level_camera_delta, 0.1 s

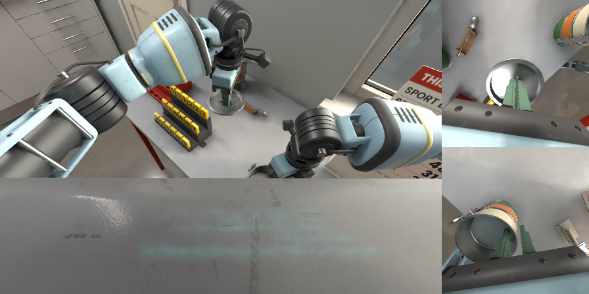R 175 482 202, -1 100 0, 93 1 36, 20. L 17 389 411, 0 100 0, -31 0 -95, 4. Base. Camera 622, 0 84 54, 100 0 0

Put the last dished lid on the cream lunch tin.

R500486500500500500500 L500500500500500500496 B500500500
